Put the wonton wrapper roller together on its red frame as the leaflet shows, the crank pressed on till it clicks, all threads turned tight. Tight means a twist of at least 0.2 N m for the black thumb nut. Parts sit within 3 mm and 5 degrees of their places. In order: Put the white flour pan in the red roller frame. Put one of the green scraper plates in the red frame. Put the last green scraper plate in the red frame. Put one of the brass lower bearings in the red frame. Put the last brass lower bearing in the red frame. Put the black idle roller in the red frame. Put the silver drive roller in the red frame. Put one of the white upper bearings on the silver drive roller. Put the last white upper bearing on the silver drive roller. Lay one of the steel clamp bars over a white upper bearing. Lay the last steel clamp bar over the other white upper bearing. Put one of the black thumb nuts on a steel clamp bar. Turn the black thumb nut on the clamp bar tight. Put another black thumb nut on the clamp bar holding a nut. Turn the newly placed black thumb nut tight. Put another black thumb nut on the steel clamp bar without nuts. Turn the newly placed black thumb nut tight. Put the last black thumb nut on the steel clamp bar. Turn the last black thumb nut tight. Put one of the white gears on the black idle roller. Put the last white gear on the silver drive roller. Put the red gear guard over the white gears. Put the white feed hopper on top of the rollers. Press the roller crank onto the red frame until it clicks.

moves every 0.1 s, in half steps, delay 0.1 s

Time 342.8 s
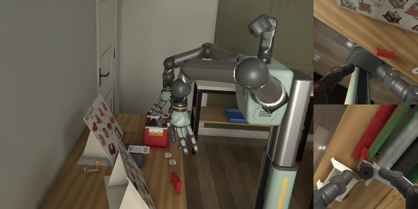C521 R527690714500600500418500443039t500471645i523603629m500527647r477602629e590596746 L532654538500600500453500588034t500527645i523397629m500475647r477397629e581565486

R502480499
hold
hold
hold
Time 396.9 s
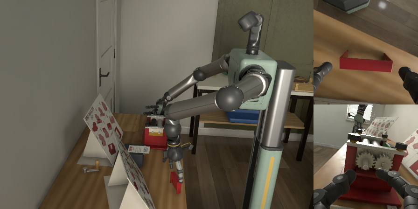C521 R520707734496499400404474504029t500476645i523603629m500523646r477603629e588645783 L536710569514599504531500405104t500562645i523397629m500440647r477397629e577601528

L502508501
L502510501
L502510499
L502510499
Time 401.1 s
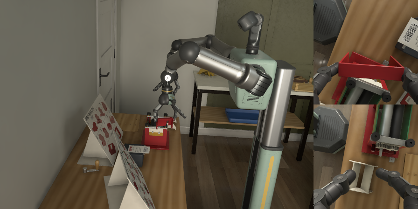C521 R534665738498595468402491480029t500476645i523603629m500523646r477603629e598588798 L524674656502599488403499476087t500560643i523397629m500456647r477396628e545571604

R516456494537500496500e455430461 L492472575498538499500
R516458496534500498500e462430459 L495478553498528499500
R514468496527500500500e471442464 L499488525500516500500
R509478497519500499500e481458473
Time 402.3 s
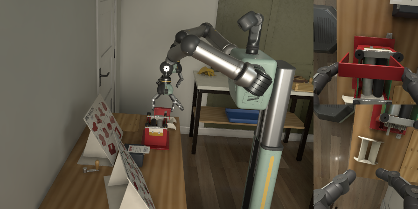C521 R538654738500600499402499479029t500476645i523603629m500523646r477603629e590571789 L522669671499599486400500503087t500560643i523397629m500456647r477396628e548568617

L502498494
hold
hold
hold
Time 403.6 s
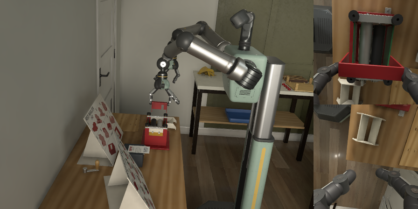C521 R533654768500600499402500478029t500476645i523603629m500523646r477603629e584571821 L517669701499599486400500503087t500560643i523397629m500456647r477396628e542568649

B505473500
B503486500
hold
hold
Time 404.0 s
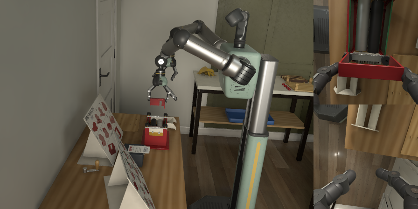C521 R531654778500600499402500478029t500476645i523603629m500523646r477603629e583571828 L515669711499599486400500503087t500560643i523397629m500456647r477396628e541568656

hold
hold
hold
hold
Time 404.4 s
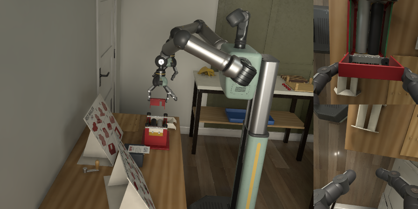C521 R531654776500600500402500478029t500476645i523603629m500523646r477603629e583571828 L515669710499599486400500503087t500560643i523397629m500456647r477396628e541568657

hold
hold
hold
hold
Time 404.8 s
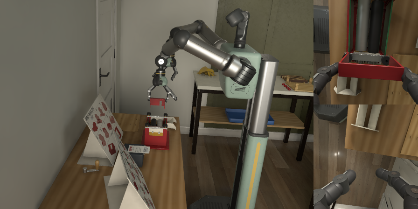C521 R531654777500600500402500478029t500476645i523603629m500523646r477603629e583571828 L515669711499599486400500503087t500560643i523397629m500456647r477396628e541568657

L504492522
L504490547
L505510560
L505536558
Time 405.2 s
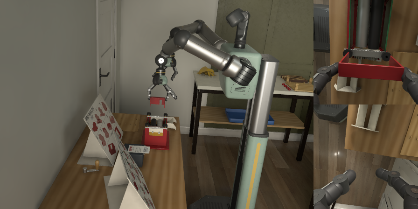C521 R531654777500600500402500478029t500476645i523603629m500523646r477603629e583571828 L515668717499599486400500503087t500560643i523397629m500456647r477396628e542570665

L502562534
L502574507
L502564494
L504546495
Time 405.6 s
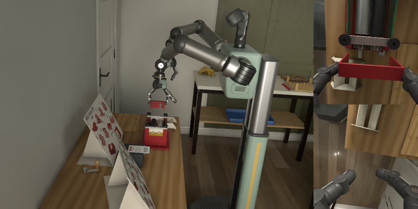C521 R531654777500600500402500478029t500476645i523603629m500523646r477603629e583571828 L515684724500599486400500503087t500560643i523397629m500456647r477396628e541580671

L503524497501500502500
hold
hold
L502498499
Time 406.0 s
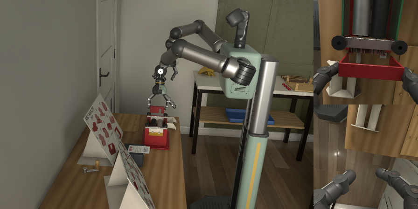C521 R531654777500600500402500478029t500476645i523603629m500523646r477603629e583571828 L515687723499599486400499503087t500560643i523397629m500456647r477396628e540582671

hold
hold
hold
L502498499
hold
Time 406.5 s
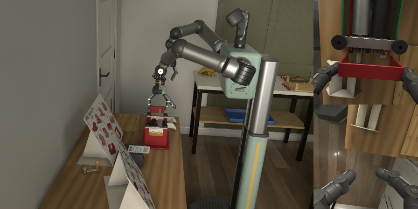C521 R531654777500600500402500478029t500476645i523603629m500523646r477603629e583571828 L515687724499599486400499503087t500560643i523397629m500456647r477396628e540582671

L502498499
hold
hold
L503512489501500498500
L506526481501500496500
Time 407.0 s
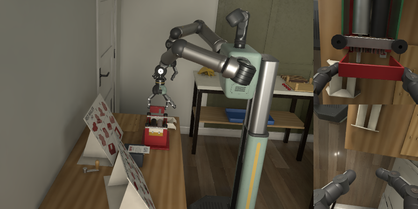C521 R531654777500600500402500478029t500476645i523603629m500523646r477603629e583571828 L515688723499599486400500503087t500560643i523397629m500456647r477396628e540583671

L505534483
L502538486
L502534492
L503526497
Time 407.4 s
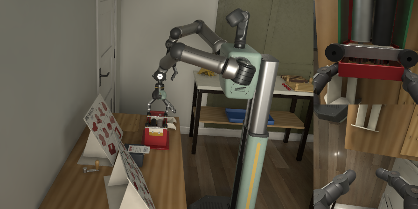C521 R531654777500600500402500478029t500476645i523603629m500523646r477603629e583571828 L516697721501599486400501503087t500560643i523397629m500456647r477396628e538588670

L503516497e497522503
L501508496e496520499
L501504496e498518501
Le499510502
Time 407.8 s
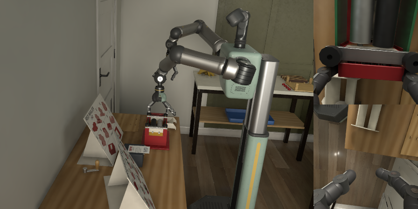C521 R532654777500600500402500478029t500476645i523603629m500523646r477603629e583571828 L516699720501599486400501503087t500560643i523397629m500456647r477396628e537591669

hold
hold
L503496497
L503488497
hold
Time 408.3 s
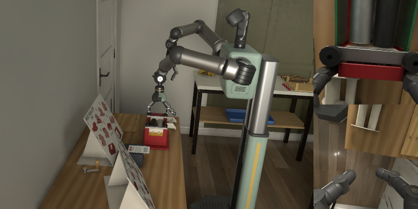C521 R531654777500600500402500478029t500476645i523603629m500523646r477603629e583571828 L516698720501599486400501503087t500560643i523397629m500456647r477396628e537591669

L502492499
hold
hold
hold
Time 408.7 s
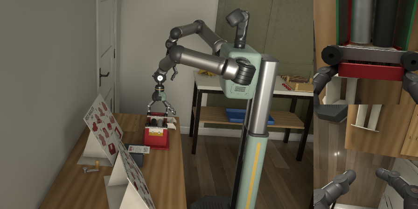C521 R531654777500600500402500478029t500476645i523603629m500523646r477603629e583571828 L516697720501599486400501503087t500560643i523397629m500456647r477396628e537590669

hold
L501504496502500501500
L501508496
L503508497502500501500
L503508497
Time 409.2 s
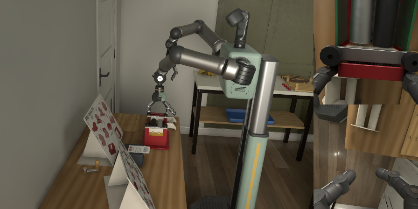C521 R531654777500600500402500478029t500476645i523603629m500523646r477603629e583571828 L516698720500599487400501503087t500560643i523397629m500456647r477396628e537591668

hold
hold
hold
L502504501
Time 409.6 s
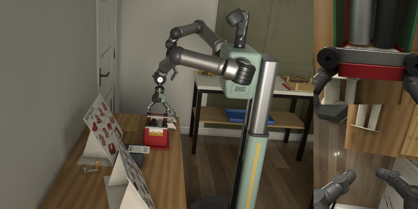C521 R531654777500600500402500478029t500476645i523603629m500523646r477603629e583571828 L516700720500599488400501503087t500560643i523397629m500456647r477396628e537592668

L502510501
L502508499
L502502499
hold
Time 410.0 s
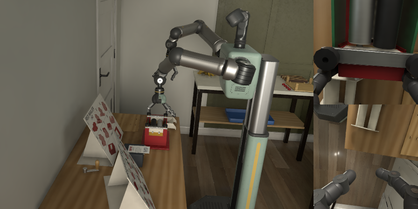C521 R531654777500600500402500478029t500476645i523603629m500523646r477603629e583571828 L516701721501599487400501503087t500560643i523397629m500456647r477396628e537593669

hold
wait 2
L502498501
hold
hold
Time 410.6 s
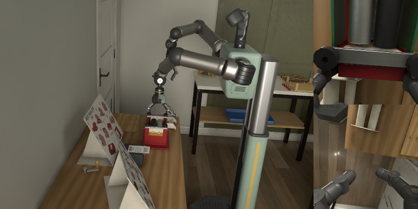C521 R531654777500600500402500478029t500476645i523603629m500523646r477603629e583571828 L516701721501599488400501503087t500560643i523397629m500456647r477396628e537593669

hold
Lt500509500m500485499
Lt500507501m500480498
Lt500507501m500477497
Lt500506500m500491498
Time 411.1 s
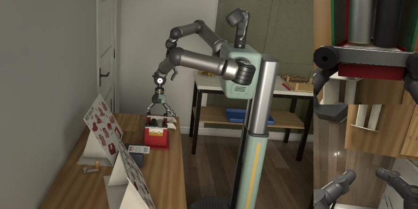C521 R531654777500600500402500478029t500476645i523603629m500523646r477603629e583571828 L516701721501599488400501503106t500566644i523397629m500443647r477396628e537593669

Lt500506500m500504500
L503498497t500503500m500509501
Lt500500501m500508501
hold
